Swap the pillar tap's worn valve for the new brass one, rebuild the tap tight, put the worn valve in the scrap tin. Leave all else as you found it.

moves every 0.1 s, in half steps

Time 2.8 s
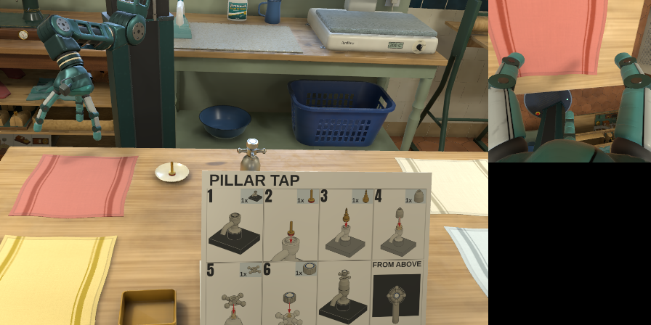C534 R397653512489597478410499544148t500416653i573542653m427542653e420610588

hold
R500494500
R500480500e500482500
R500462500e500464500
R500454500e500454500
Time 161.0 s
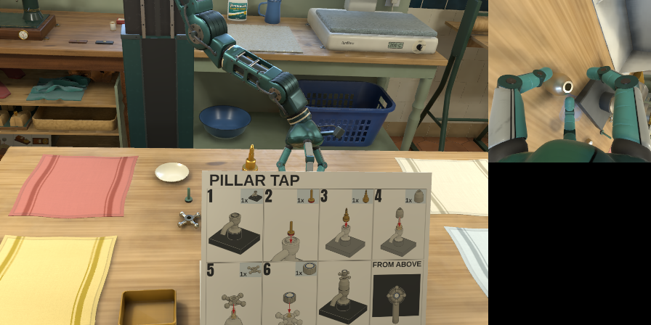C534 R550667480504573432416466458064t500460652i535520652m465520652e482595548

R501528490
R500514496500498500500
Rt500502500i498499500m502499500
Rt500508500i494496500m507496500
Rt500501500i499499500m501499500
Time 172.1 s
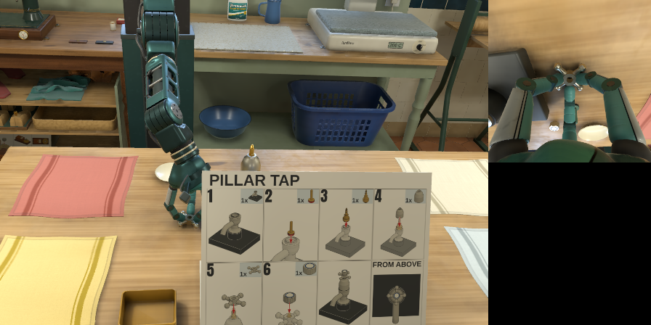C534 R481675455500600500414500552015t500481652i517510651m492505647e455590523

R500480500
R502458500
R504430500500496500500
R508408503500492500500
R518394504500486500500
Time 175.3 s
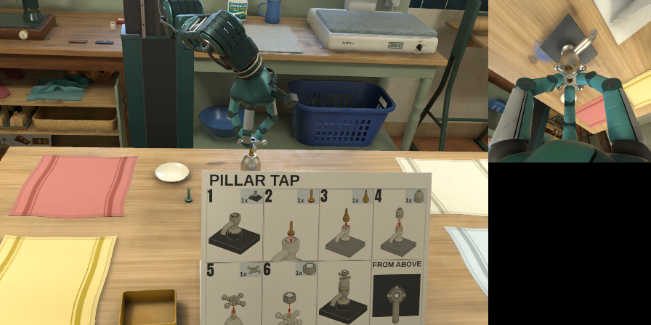C534 R512624461500600500408500461015t500481652i517510652m492505647e471578514

R500526500i492493496
R498524500i492493496
R498520500i492493496
Ri492493496
R500504500i492493496
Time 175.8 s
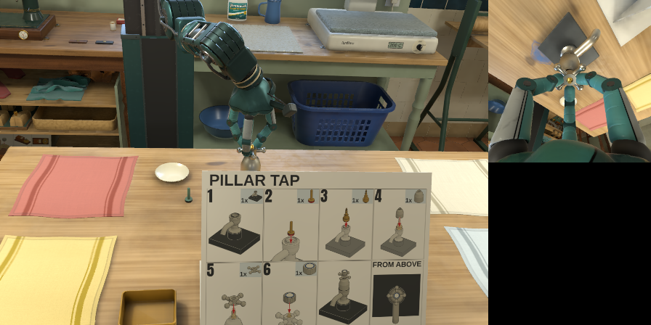C534 R512629461500600500408500461015t500481652i517510652m492505647e471579515

Ri492493496
Ri492493496
Rt500505498i494495497
R500502500500502500500t500502499i498498499
Rt500499500i501500500
R500502500500500500500t500499500i501501500m499501500
R500502500500496500500t500498500i502501500m498501500
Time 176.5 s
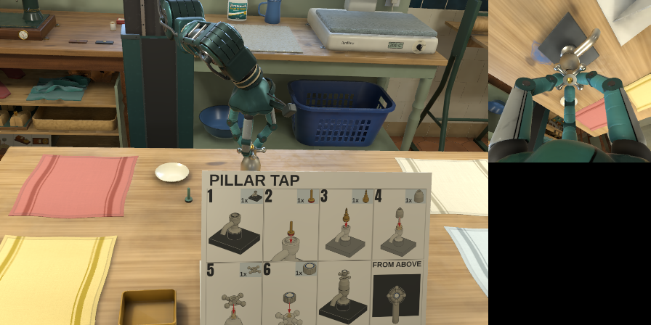C534 R512629461500600500408500462017t500479652i519511652m492505647e471579515

Rt500498500i502501500m497502501
R500496500500500500500t500495500i504502500m493504502
R500482500t500495500i504502500m490506503
R500464500m490506503
R496448504500502500500m492505503
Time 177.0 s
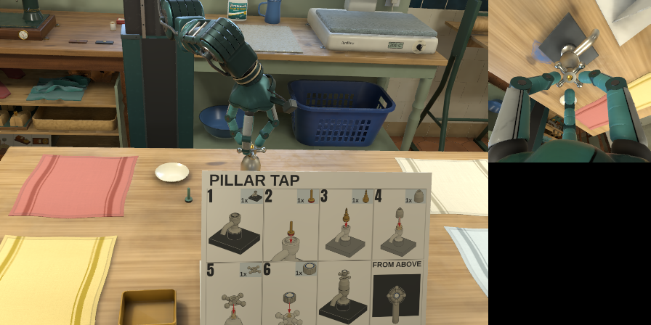C534 R512627461500600500408500461030t500474652i522513652m484509649e471579514

R493442511m495503502
R480460528502504500500t500500501m497502502
R468484547502506500500t500501501i499499501
R453516564500508500500t500502499i497498499m503498499
R448536575500510500500t500501500i499500500m500500501
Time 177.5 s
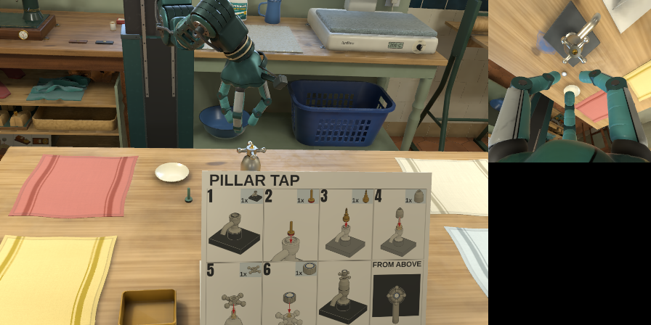C534 R506619470500600499406500465035t500474652i523513652m478513652e467586521

R445552579502510502500m499500500
R446558575502510502500
R452568568502510500500m499500500
R457576562500510500500
R464588547500508500500
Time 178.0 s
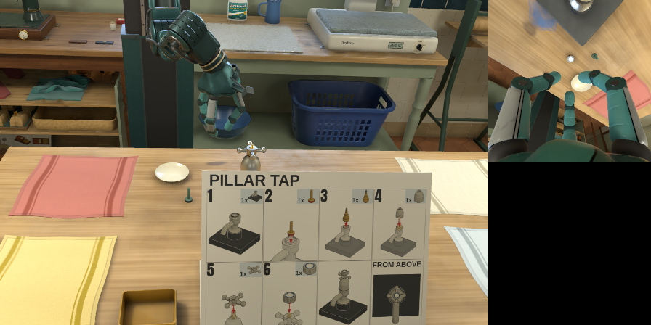C534 R493635489500600500404500474035t500475653i522513652m477513652e456600543

R473596532500506500500
R487604511500506500500
R498604496
R505590486500502500500
R508572481
